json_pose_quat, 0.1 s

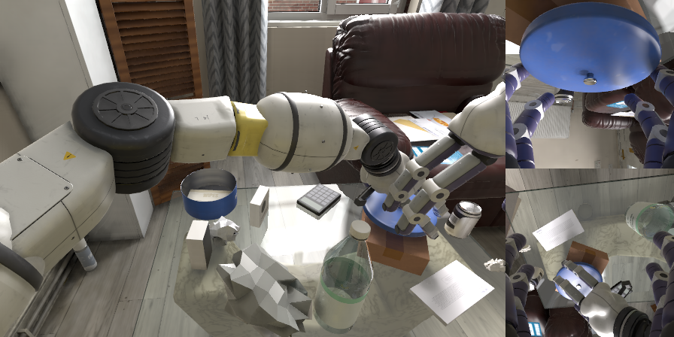R 630 -342 736, 0 0 -100, -8 100 0, 202, tips 29 -117 235, 29 116 235, -29 116 235, -29 -116 235. L 877 -385 558, 33 -57 -75, 87 50 0, 195, tips 29 111 235, 29 -110 235, -29 -79 241, -29 78 241. Camera 231 8 1083, 82 8 -56, 9 -100 0
{"right": {"position": [0.630, -0.342, 0.736], "rotation": [0.000, 0.040, -0.999, 0.000], "gripper": 0.202, "thumb": [0.029, -0.117, 0.235], "index": [0.029, 0.116, 0.235], "middle": [-0.029, 0.116, 0.235], "ring": [-0.029, -0.116, 0.235]}, "left": {"position": [0.877, -0.385, 0.558], "rotation": [0.306, 0.468, 0.810, -0.177], "gripper": 0.195, "thumb": [0.029, 0.111, 0.235], "index": [0.029, -0.110, 0.235], "middle": [-0.029, -0.079, 0.241], "ring": [-0.029, 0.078, 0.241]}}

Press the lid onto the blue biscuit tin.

{"right": {"position": [0.631, -0.342, 0.736]}, "left": {"position": [0.877, -0.385, 0.572], "rotation": [0.304, 0.469, 0.810, -0.177], "gripper": 0.180, "thumb": [0.029, 0.090, 0.239], "index": [0.029, -0.079, 0.240]}}
